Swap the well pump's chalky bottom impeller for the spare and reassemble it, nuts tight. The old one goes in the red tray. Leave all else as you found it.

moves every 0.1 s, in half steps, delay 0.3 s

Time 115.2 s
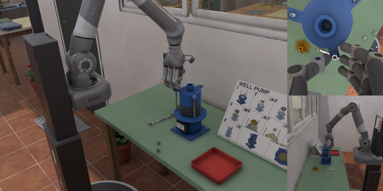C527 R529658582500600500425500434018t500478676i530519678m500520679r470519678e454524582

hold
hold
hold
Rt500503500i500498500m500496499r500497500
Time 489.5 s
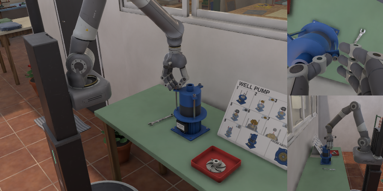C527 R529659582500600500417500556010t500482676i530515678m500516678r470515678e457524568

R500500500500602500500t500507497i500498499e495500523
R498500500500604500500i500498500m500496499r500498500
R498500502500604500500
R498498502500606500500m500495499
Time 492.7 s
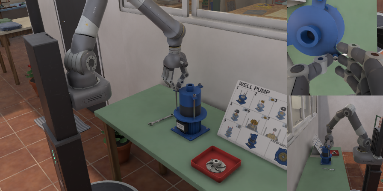C527 R530659582500600500408500461008t500484675i530512677m500515678r470511677e453532606

R498494502500468500500t500498500i500503500m500502500r500503500
R500492500500438500500t500497499i500504500m500503499r500504500
R502492498500410500500t500497500i500504500m500503500r500504500
R502494498500398500500i500504500r500504500
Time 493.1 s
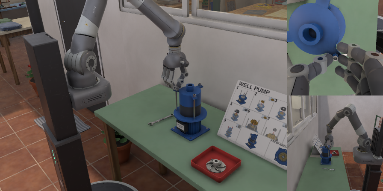C527 R529659582500600500414500449010t500483676i530513677m500517679r470512677e453531604

R500496500500398500500t500498501i500503501r500504501
R500498502500398500500t500498501i500503501
R500500500500396500500r500503501
R500500498500396500500
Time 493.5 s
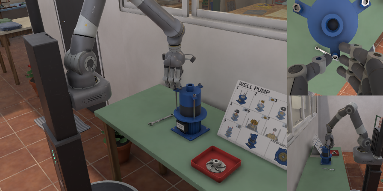C527 R529657582500600500470500405016t500480675i530517677m500519678r470517677e453527594

R500500500500398500500t500499500
R500500500500398500500
R503502504500396500500i500501501
R502502500500396502500
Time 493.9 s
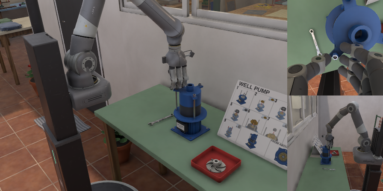C527 R529657582500600499547499412017t500479676i530518678m500519678r470519678e453525587

R500498500500396502500
R500498500500396500500
R500500500500396500500
R500500498500398500500
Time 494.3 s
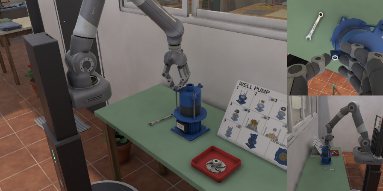C527 R529657582500600500596500472017t500479676i530520678m500519678r470519678e454524582

R500500500500398500500
R500502502500396502500r500503501
R500500500500396502500
R500500498500398500500
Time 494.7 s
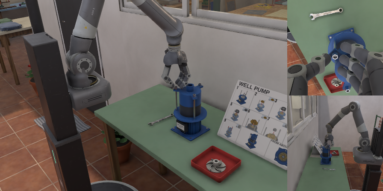C527 R529657582501600500582500557017t500479676i530520678m500519678r470519678e454524577

R500500500500398500500
R500500500500396500500
R500500500500396500500
R500502500500398500500
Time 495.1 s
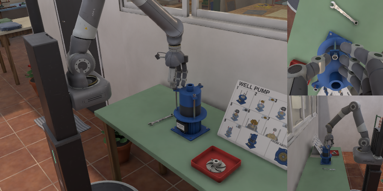C527 R529657582500600500517500599017t500479676i530520678m500519678r470520678e455523574

R500504500500398500500
R500508500500396500500
R500508500500404500500
R500506500500440500500
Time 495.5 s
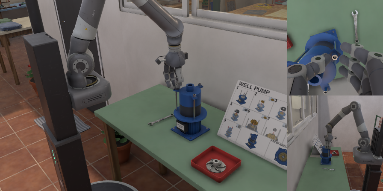C527 R529658582500600500450500587017t500479676i530520678m500519678r470520678e456523570

R500502500
hold
hold
Rt500505500i500494500m500494500r500495500
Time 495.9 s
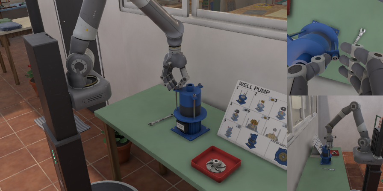C527 R529659582500600500416500555017t500479676i530520678m500519678r470520678e457524569

R500500500500504500500
R500500500500514500500t500505500i500494500m500494500r500495500
R500500500500526500500t500501500i500499500m500498500r500499500
R500500500500556500500t500503498i500499498m500497498r500499499
R500500500500588500500t500506497i500498498m500496498r500498499
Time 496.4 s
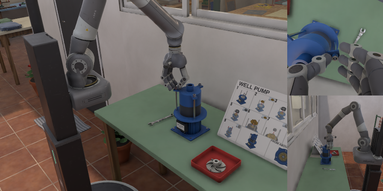C527 R529659582500600500418500557011t500482676i530515679m500516679r470516678e457524569

R500500500500600500500t500508496i500496498m500494497r500497498
R500500500500602500500r500498499e495500523
R498500500500604500500
R498500502500604500500t500506498r500499500
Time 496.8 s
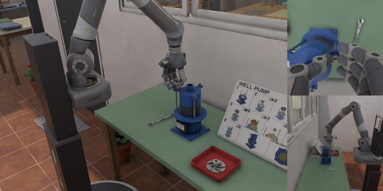C527 R530659582500600500465500594009t500483675i530512677m500515678r470514677e457524571

R500500502500602500500
R500500502500602500500
R500498502500602500500
R500498502500602500500
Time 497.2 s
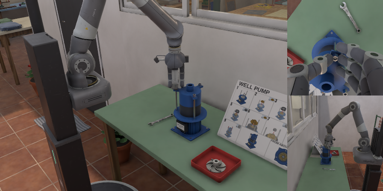C527 R529659582500600500533500594008t500484675i530510676m500515678r470513676e456524576

R500500502500604500500
R500500500500604500500m500494498
R502500498500604500500m500493498
R502500500500602500500
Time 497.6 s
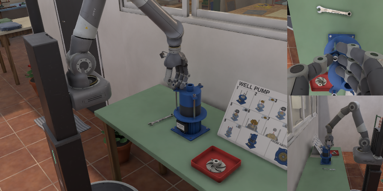C527 R529659582500600500590500544008t500484675i530510676m500515678r470512676e455524579

R500500500500602500500
R500500500500602500500
R500500500500602500500e496504531
R500500500500604498500
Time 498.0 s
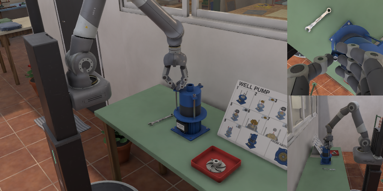C527 R529659582500600500594500467008t500484675i530510676m500515678r470512676e455525584

R500502500500604498500
R500502500500602500500
R500500498500602500500m500492497
R500500500500602500500
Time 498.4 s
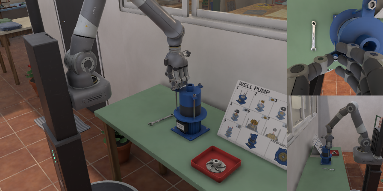C527 R529659582500600500533500406007t500485675i530509676m500516679r470512676e454526590

R498502500500602500500
R498502500500602500500
R498502500500604500500
R498502500500604500500
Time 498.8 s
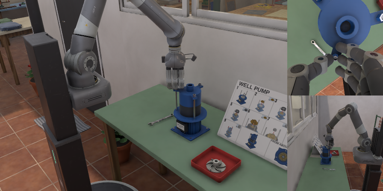C527 R530659582500600500457500410007t500485675i530510676m500515679r470512676e453529598

R498502500500602500500
R498502500500594500500
R500500502500558502500
R500500502500520502500
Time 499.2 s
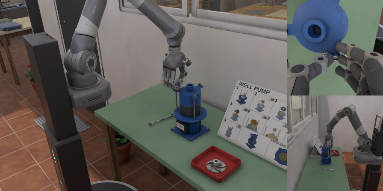C527 R530659582501600500409501459007t500485675i530510676m500515678r470512676e453533609

R500502500
hold
Rt500503499m500494498
Rt500501500m500498499
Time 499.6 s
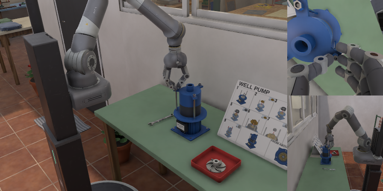C527 R530659582500600500400500494007t500485675i530510676m500515678r470512676e453536614

Rt500499500i500501500m500501500r500501500
Rt500498500i500503500m500502500r500503500
Rt500496500i500504500m500503500r500504500
Rt500495500i500505500m500504500r500505500
Rt500493501i500507501m500505500r500506501
Rt500495501i500507502m500503500
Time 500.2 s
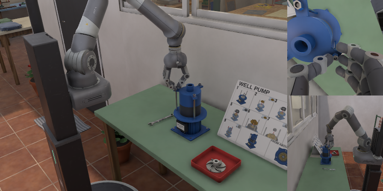C527 R530659582500600500400500493011t500483675i530512676m500518679r470514676e453536614

Ri500506502r500504502
Ri500504501r500503501
hold
hold
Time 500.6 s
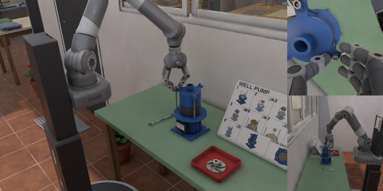C527 R529659582500600500400500493021t500477676i530519678m500522679r470519677e453536614

R500496500t500499500i500501500
R500482500
R500468500
R498464500
R500468500
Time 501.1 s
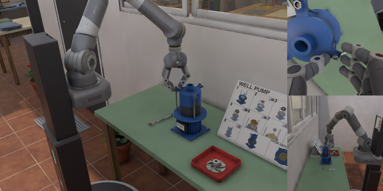C527 R530658582500600500400500493022t500477676i530521678m500521679r470521678e452536613

R500480500
R500494500
hold
hold
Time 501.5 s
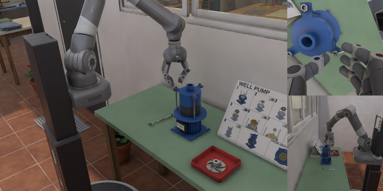C527 R529651582500600500400500493022t500476676i530522678m500521679r470521678e448533611

Ri500501500r500501500
Rt500490504i500514504m500510503r500514504
Rt500468508i500547505m500532506r500547505
Rt500445504i500578494m500555503r500578494
Rt500444498i500585478m500558496r500585478
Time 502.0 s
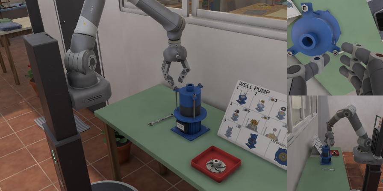C527 R529651582500600500400500493024t500475676i530524679m500523679r470524679e449533611

Rt500455493i500561474m500541493r500561474
Ri500531481r500531481
Ri500513490r500513490
hold
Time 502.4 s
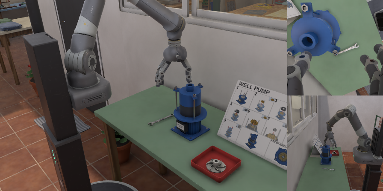C527 R529651582500600500400500493139t500420680i530612667m500583680r470612667e449533611

R498496502500494500500t500502499i500502498m500496500
R491474509500462500500t500511499m500488500
R482452519500428500500m500488500
R473444526500414500500t500510499m500489500
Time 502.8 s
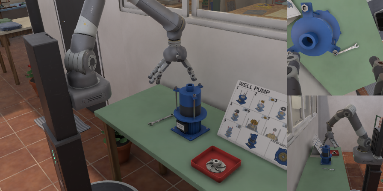C527 R529650583500600500401500488152t500410677i530623658m500587678r470625657e448533611

R470446533500410500500t500508499m500489499
R469448537500408500500t500507500m500489500
R465452537500408500500t500507500m500489500
R461464540498410502500t500507500m500488500
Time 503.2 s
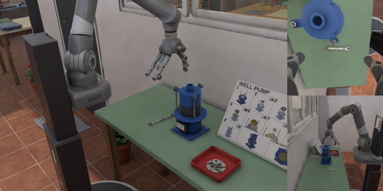C527 R524640588501600500424500435129t500422676i530622660m500574678r470625657e438523596

R462480542498410502500t500507500m500488500
R467512539500410502500t500508500m500488500
R472542530500410502500t500508499m500488500
R481560521500410500500t500509499m500488496
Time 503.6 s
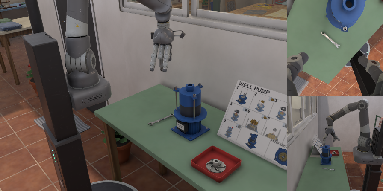C527 R516632597501600500485500401107t500429676i530622660m500559678r470625657e430517577

R486566516500410500500t500509499m500488491
R490568512500410500500t500510500m500487485
R493570507500408500500t500510500m500488485
R495572505502408500500t500510500m500489490
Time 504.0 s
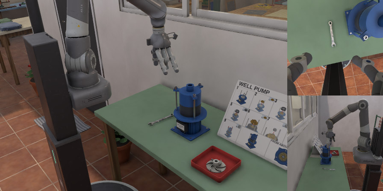C527 R511643602500600499553499415082t500438676i530622660m500544674r470625657e432518582

R495570505502410500500t500511495m500490496
R496570503500410500500t500512489m500494499
R497570505500410500500t500512486m500495500
R496570503502410500500t500513486m500495500
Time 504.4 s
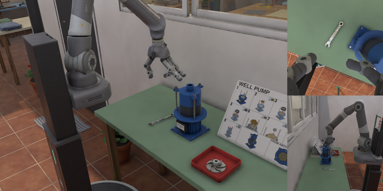C527 R510659604500600500595500470057t500449675i530622660m500530660r470625657e439522590

R498570500502408500500t500511491
R500570500502408500500t500508495
R498570502502410500500t500506499
R498570502502410498500t500505500
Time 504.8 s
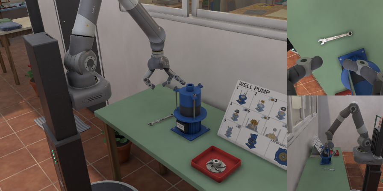C527 R509676604500600499588501548033t500467658i530622660m500523660r470625657e451526595

R498570500502410498500
R500570498500410500500t500504500i500502498m500497499r500499501
R500570500500408500500i500503497m500499500r500499500
R500570500502408500500t500501500m500498499
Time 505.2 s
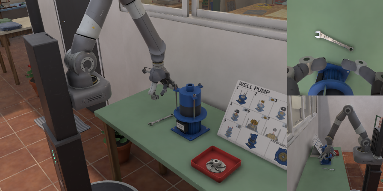C527 R509692605500600499536501593027t500472657i530622660m500523660r470625657e465533595

R500568500502410500500t500503499i500501499m500495498r500497502
R500564500502420500500t500501500i500505496m500501500r500505496
R500558500502434498500m500502501r500505496
R500534500500462498500r500505496
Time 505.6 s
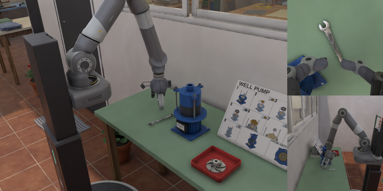C527 R509706605500600499475500597023t500474658i530621661m500520659r470619662e480543593

R498510500500488500500i500502498r500504496
Rr500502498
R500500498
Rr500503497
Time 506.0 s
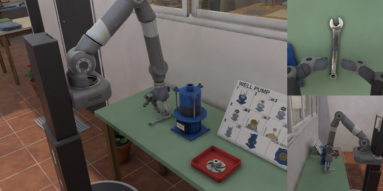C527 R509714605500600500445500584024t500475658i530625657m500522660r470623659e487549594

hold
R500512498
R500536498500502500500
R500550498
